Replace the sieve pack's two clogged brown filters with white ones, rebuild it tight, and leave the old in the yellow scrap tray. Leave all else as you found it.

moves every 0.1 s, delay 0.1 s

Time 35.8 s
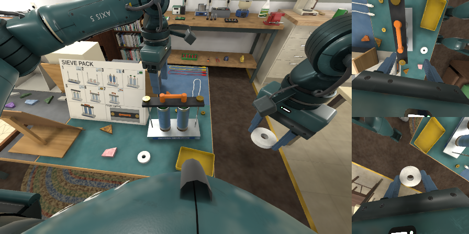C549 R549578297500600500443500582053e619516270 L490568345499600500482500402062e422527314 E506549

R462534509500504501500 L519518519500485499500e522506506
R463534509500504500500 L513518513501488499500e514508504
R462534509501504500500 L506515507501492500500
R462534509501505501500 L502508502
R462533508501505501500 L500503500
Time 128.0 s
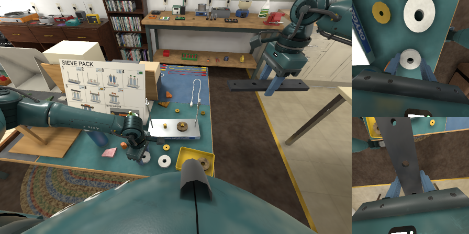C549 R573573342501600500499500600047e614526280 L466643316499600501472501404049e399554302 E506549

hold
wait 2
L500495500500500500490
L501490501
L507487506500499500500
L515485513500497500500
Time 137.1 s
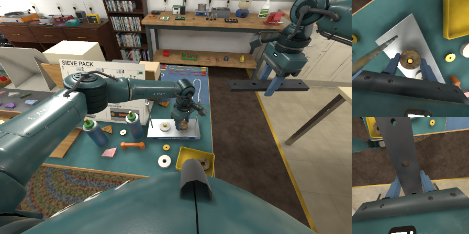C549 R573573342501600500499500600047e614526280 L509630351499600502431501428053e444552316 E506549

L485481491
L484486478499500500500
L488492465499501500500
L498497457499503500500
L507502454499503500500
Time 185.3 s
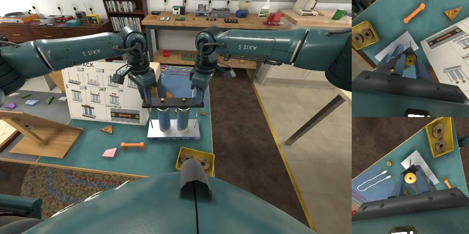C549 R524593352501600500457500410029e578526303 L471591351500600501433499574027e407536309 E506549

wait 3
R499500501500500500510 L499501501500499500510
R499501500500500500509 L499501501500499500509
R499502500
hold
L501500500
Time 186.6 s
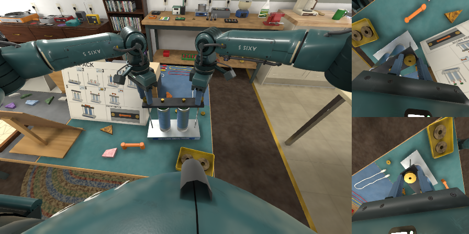C549 R523594352501600500476500403038e578527303 L471592352500600501419499559036e407536309 E506549

R500500500500446500500 L500500500500446500500
R500500500499445500500 L500500500500446500500
R500500500499446500500 L500500500500446500500
R500501500500446500500 L500500500500446499500
R500500500500446500500 L500500500500446499500e500498500
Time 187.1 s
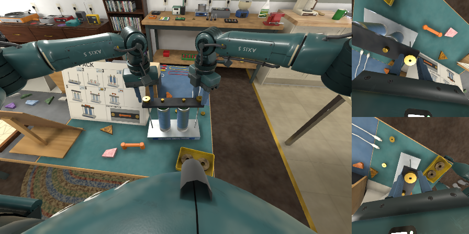C549 R523594352501600500570499429038e579530303 L471592352499600501408499462036e408536309 E506549

R500500500500446500500 L500500500500445500500
R500500500500446500500 L500500500500445500500
R500501500500445500500 L500501500500446500500
R500500500500445500500 L500500500501446500500
R500500500500446500500 L500500500501446500500
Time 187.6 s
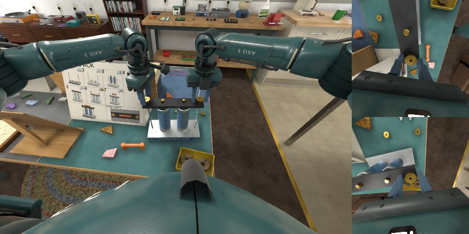C549 R523594352501600500597499523038e579532303 L471592352499600501485501401036e408537310 E506549

R500500500500446500500 L500500500500445499500e499498499
R500500500499446500500 L500500500500445499500
R500500500499445500500 L500499500500446500500
R500500500500446500500 L500499500500447500500
R500500500500446500500 L500500500500446499500
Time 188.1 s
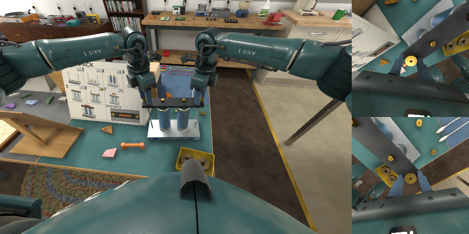C549 R523594352500600500530500595038e579533303 L471592352499600501577501436036e408536310 E506549

R500500500500445500500 L500501500500445500500
R500500500500445500500e500498500 L500500500500445500500
R500500500499446500500 L501500500500446500500
R500500500499446500500 L500500500500446500500e499495499
R500500500500446500500 L500500500500446500500
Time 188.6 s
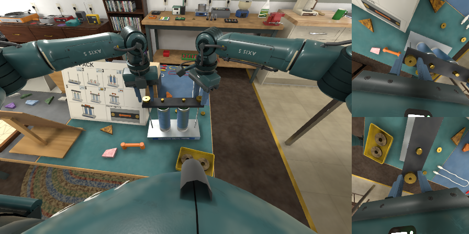C549 R523593352500600500434500575038e579533303 L471592352499600500594501533036e408535310 E506549

R501500500500446500500 L500500500500446500500
R500500500500446500500 L500500499500446500500
R500500500500446500500 L500500500500445499500
R500500500500446500500 L500500500500446499500
R500500500500447500500 L500500500500448500500
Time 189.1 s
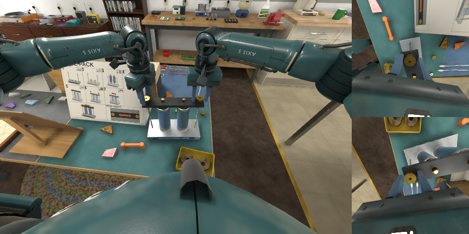C549 R523593352500600500402500482038e580534303 L471591352500600501520499598036e407535309 E506549

R500500500500464500500 L500500500500464500500
L500500500500485500500
R500500500500498499500
R500500500500500499486 L500500500500500500486
R500500500500500500500
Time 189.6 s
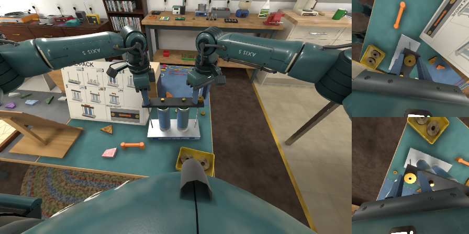C549 R523593352501600500418501443038e579534303 L471591352500600501478499598036e407535309 E506549

hold
hold
R500500500500502500500 L500500501500502500500
R500500500500518500494 L500500501500519500500
R500500500500540500500 L500500501500541500490
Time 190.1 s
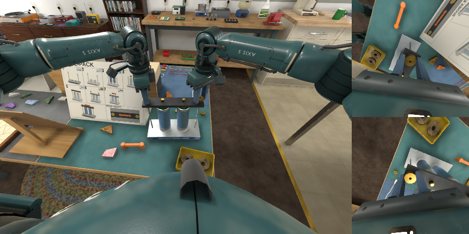C549 R523593352501600501415501447028e580534303 L471591352500600501482499598029e407535309 E506549

R499500500500552500500e499496500 L500500501500552500500
R499500500500554500500 L500500501500554500500
R500500500500554500500 L500500501500554501500
R500500500500554500500 L500500501501554501500
R500500500501555500500 L500500500500555500500
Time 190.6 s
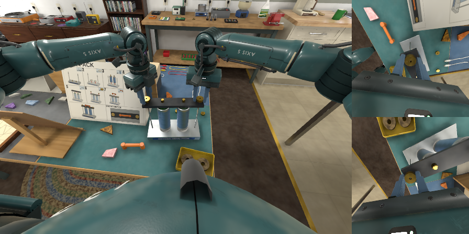C549 R523594352501600500408501540028e579534303 L471592352499600501572500570029e408536309 E506549

R500500500501555500500 L499500500500554500500e500498500
R500500500501555500500 L499500500500554500500
R500500500501554500500 L499500500500555501500
R500500500501554500500 L499500500501555501500
R500500500501555500500 L499500500500555501500
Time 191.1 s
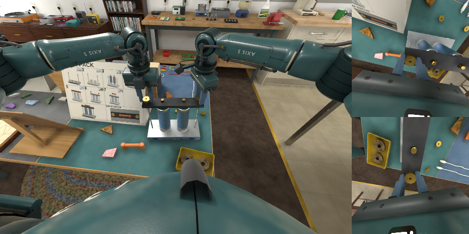C549 R523594352501600500487500599027e579533303 L471592352499600501597501474029e408536309 E506549

R500500500501555500500 L499500500500554501500
R500500500501555500500e500495500 L499500500500554501500e500497499
R500501500501554500500 L499500500500554501500
R500501500501554500500 L498500501500555501500
R500501500501554500500 L498500501501555501500
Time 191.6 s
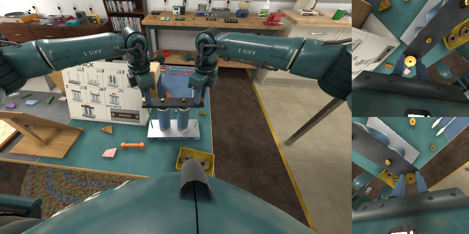C549 R523594352500600500578500562027e579532303 L471592352499600501528501404029e408536310 E506549

R500501500500555500500 L498500501501555501500
R500501499500555500500 L498500501501554501500
R500501499500555499500 L498500501501554501500
R500501499500554500500 L498500501500554501500e500498500
R499501499500554500500 L499501501500555501500
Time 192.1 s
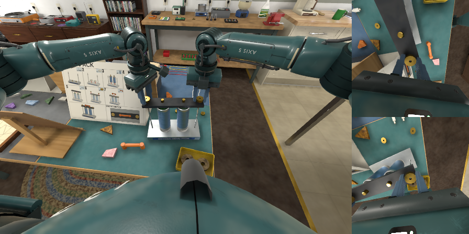C549 R523594352500600501594500465027e579530303 L471592351499600501432500427029e408536309 E506549

R499501499500554500500 L499501502501554500500
R499501500500554500500 L499501502500554500500
R499501500500554500500 L499501502500554501500
R499501500500555500500e497493500 L499501502501555501500
R499501500500555500500 L499501502501554500500e500498500
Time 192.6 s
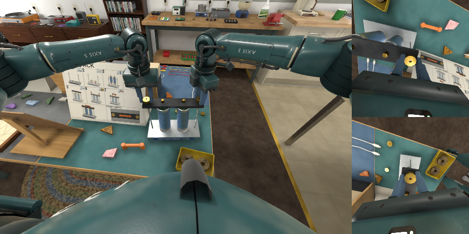C549 R524594352501600500518500402027e578529303 L471592352500600501402499521029e407537310 E506549

R499501500500553500500 L499501501500553500500
R499501500500536500500 L499501501500536501500
R499501500500514500500 L500501501501514500500
hold
hold
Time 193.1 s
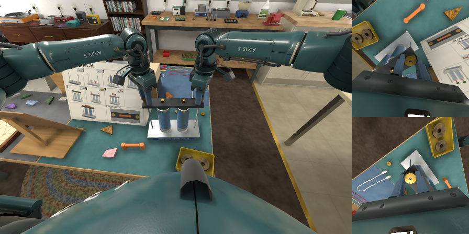C549 R524594352501600500456500410027e578527303 L471592352500600501433499575029e407537309 E506549

R500500500500500500500
hold
hold
hold
R500500500500500500500
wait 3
R500500500500500500510 L499501501500499501510
L499501501500499501508
R500501500500499500500 L500500501
hold
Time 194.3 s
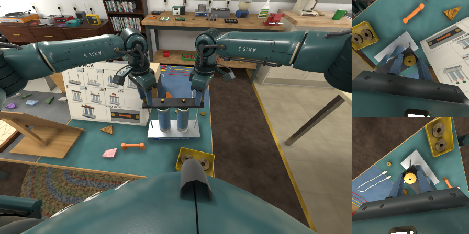C549 R524594352501600500456500410037e578527303 L471593352499600501433499574037e407537309 E506549

hold
hold
R500500501500498500500 L501500499500498500500
R500500501500480500500 L501500499500480500500
R500500500500458500500 L500500500500458499500
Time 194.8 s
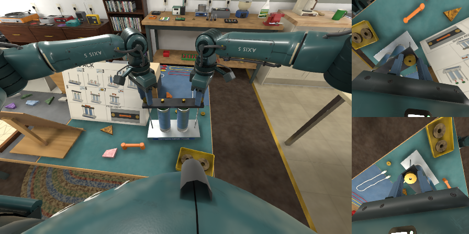C549 R524595352501600500468500405037e578528303 L471592352499600501424499565037e408537309 E506549

R500500500500448500500 L500500500500448499500
R500500500500446500500 L500500500500446500500
R500500500500445500500 L500500500500445500500
R500500500500446500500 L500500500500446500500
R500500500500446500500 L500500500500446500500
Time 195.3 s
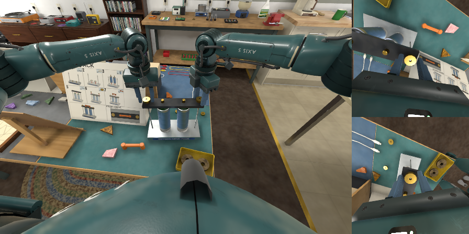C549 R524595352500600500563500422037e579530303 L471592352499600501404499471037e408537309 E506549

R500500500499445500500 L500500500500445499500
R500500500499445500500 L500501500501446499500e499498500
R500500500500445500500 L499501500500446500500
R500500500500446500500 L500500500500446500500
R500500500500446500500 L500500500500445500500
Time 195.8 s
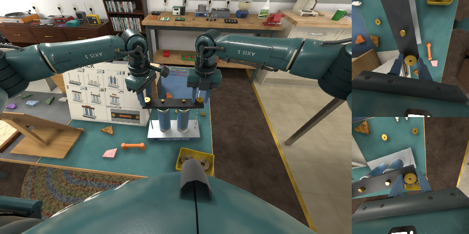C549 R524595352501600500599499514037e579532303 L471593352499600501475501403037e408538310 E506549

R500500500500446500500 L500499500500445499500
R500500500500446500500 L500500500500446499500
R500500500500446500500 L500500500500446500500
R500500500500445500500 L500500500500445500500e500498501
R500500500499446500500 L500500500500446500500
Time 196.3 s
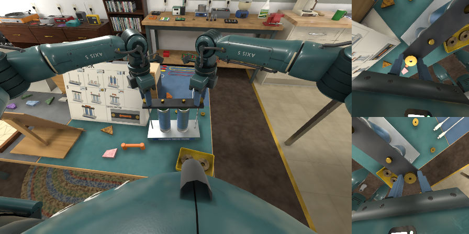C549 R524595352501600501538499592037e579533303 L471593352499600501571501430037e408538309 E506549

R500500500499446500500 L500500500500446500500
R500500500500445500500 L500500500500446500500
R500500500500446500500 L500500500500446500500
R500500500500446500500 L500500500500445500500
R500500500500446500500e500498500 L500500500500445500500
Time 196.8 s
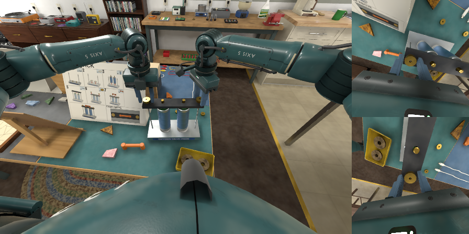C549 R524595352500600501441500581037e580534303 L471593352499600500597501524037e408538310 E506549

R500500500499446500500 L500500500501446500500e499498500
R500500500499446500500 L500500500501446500500
R500500500500445500500 L500500500500446499500
R501500500500446500500 L500500500500446499500
R500500500500446500500 L500500500500445500500
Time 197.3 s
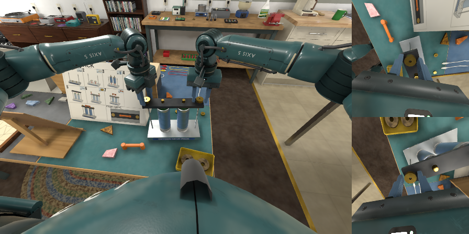C549 R524595352500600500400500491037e580534303 L471593352500600501529499596037e407538309 E506549

R500500500500448500500 L500500500500448500500
R500500500500466500500 L500500500500466499500
R500500500500487500500 L500500500
hold
R500500500500500500487 L500500500500500500485
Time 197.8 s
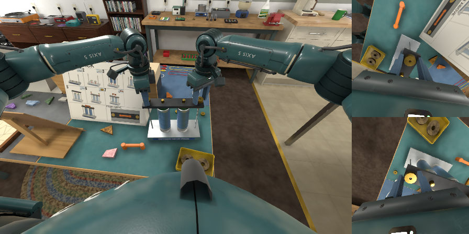C549 R524595352500600500418500443037e580535303 L471593352500600501479499598037e407538309 E506549

Le502495500
hold
hold
R500500500500503499500 L500500501500503500500
R500500500500521499492 L500500501500521501500
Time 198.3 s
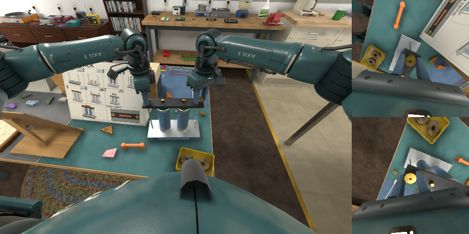C549 R524595352500600500417501445029e580535303 L471593352500600501481499598029e407538309 E506549

R500500500500542500500 L500500501500542501490
R500500500500552500500 L500500501500552500500
R500501500501555500504 L500500501500554500500
R500501500501555500500 L500500501500554501500
R501501500500554500500e500497500 L500500501500554501500e501497501
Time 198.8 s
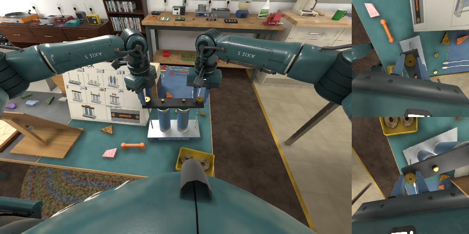C549 R523595352500600501406500533029e580535303 L471593352500600501566500575029e408538310 E506549

R501501500500554500500 L500500501500555501500
R501501500500554500500 L499500500500555501500
R501501500500554500500 L499500500500554501500
R501501500500555500500 L499500500500554501500
R501501500501555500500 L499500500500555501500
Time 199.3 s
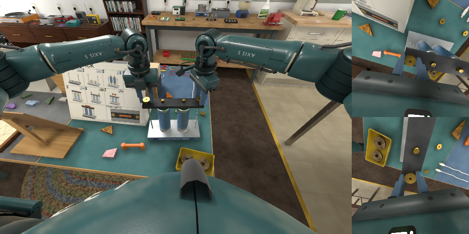C549 R523595352500600500479500598029e579534303 L471593352500600500598500482029e408538309 E506549

R501501500501555500500 L499500500500555501500
R501501500500555500500e499494500 L499500500501554501500e499496501
R501501500500554500500 L499500501501554501500
R501501500500554499500 L499500501501555501500
R501501500500554499500 L499500501501555501500
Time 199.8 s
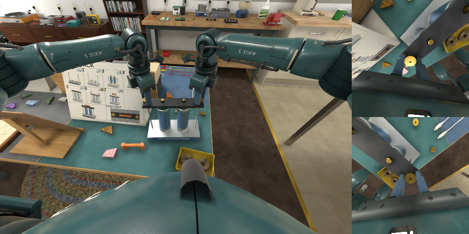C549 R523594352500600500573500568029e579531303 L472593352500600501535501406029e408537310 E506549

R501501500500555500500 L499500501501554501500
R501501500500555500500 L498500501501554501500
R501501500500555499500 L499500501501555501500
R500501500500555499500 L499500501501555501500
R500501500500554499500 L499500501501554501500e499497500
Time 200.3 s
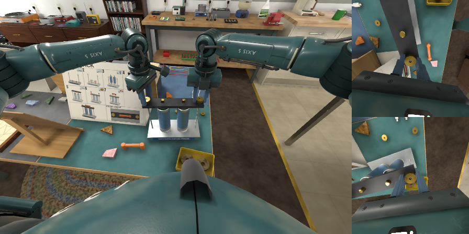C549 R524594352500600500596500472029e579531303 L472593351499600501438500422029e408538310 E506549

R500501500500554500500 L499500501501554501500
R500501500500554500500 L499500501500555500500
R500501500500555499500 L499500502500555500500
R500501500500555499500 L499500502500554501500
R500501500500554500500 L499500502501554501500
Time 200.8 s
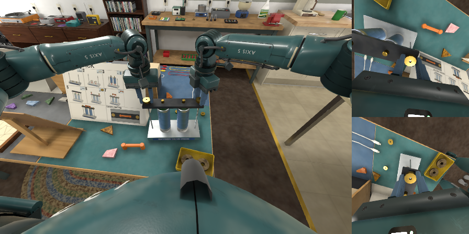C549 R524595352501600500526500403029e578529303 L471593352500600501401500513029e407538310 E506549

R500501500500554500500 L499500502501554501500
R500501500500552500500 L499500501501551501500e500497501
R500501500500534500500 L499500501501534501500
hold
R500501500500502500500
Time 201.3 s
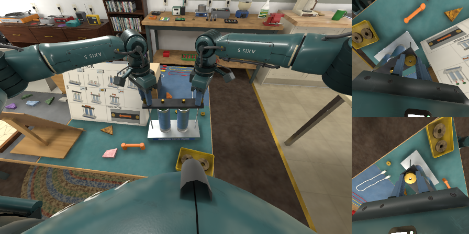C549 R524595352501600500457500410029e578528303 L471593351500600501433499574029e407538309 E506549

hold
hold
R500501500500500500510 L500500501500500501510
R500501500500500500509 L500500501500500501508
L500500501501500500500
hold
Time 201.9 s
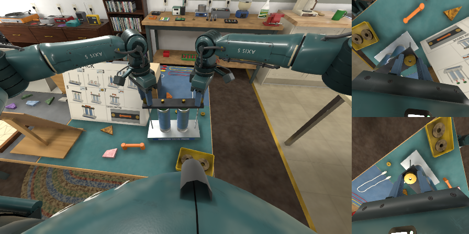C549 R524595352501600500456500410038e578528303 L471593352499600501433499575037e407537309 E506549

R500499500501497500500 L500500500500497500500
R500499500500479500500 L500500500500479500500
R500500501500458500500 L500501500500458500500
R500501500500448500500 L500501500500448500500
R500500500500446500500 L500500500500446499500
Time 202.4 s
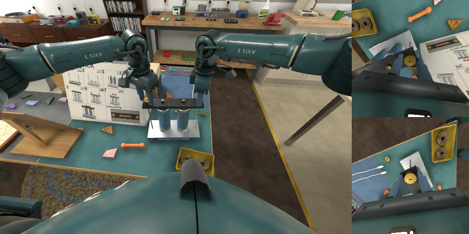C549 R524595352501600500496500400038e579530303 L471594352499600501409499541037e408538309 E506549

R500499500500445500500 L500499500500446499500
R500500500500445500500 L500500500500446500500e500498501
R500501500499446500500 L500501500500446500500
R500500500499446500500 L500500500500445500500
R500500500500446500500 L500500500500445499500
